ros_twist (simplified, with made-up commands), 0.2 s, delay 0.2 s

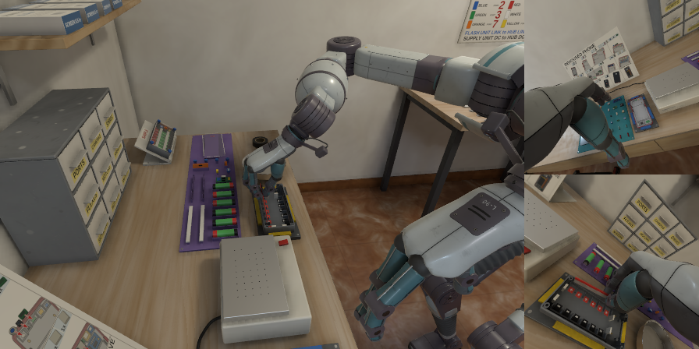R 699 -323 78, 3 -11 -99, 99 -16 5, 0, tips 21 48 153, 33 67 155, 9 67 154. L 665 189 271, 0 0 -100, -100 0 0, 119, tips 22 14 152, 30 -130 154, 6 -130 154. Base. Camera 925 360 621, -26 -79 -56, -95 31 0

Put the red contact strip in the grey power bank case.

right_twist: {linear: {x: -0.003, y: -0.002, z: -0.037}, angular: {x: 0.00, y: 0.00, z: 0.00}}
right_gripper: {position: 0.000}
right_thumb: {thumb_x: 0.000, thumb_y: 0.000, thumb_z: 0.000}
right_index: {index_x: 0.000, index_y: 0.000, index_z: 0.000}
right_middle: {middle_x: 0.000, middle_y: 0.000, middle_z: 0.000}
left_twist: {linear: {x: 0.000, y: 0.000, z: 0.000}, angular: {x: 0.00, y: 0.00, z: 0.00}}
left_gripper: {position: 0.119}
left_thumb: {thumb_x: 0.000, thumb_y: 0.000, thumb_z: 0.000}
left_index: {index_x: 0.000, index_y: 0.000, index_z: 0.000}
left_middle: {middle_x: 0.000, middle_y: 0.000, middle_z: 0.000}
cmd_vel: {linear: {x: 0.000, y: 0.000}, angular: {z: 0.00}}
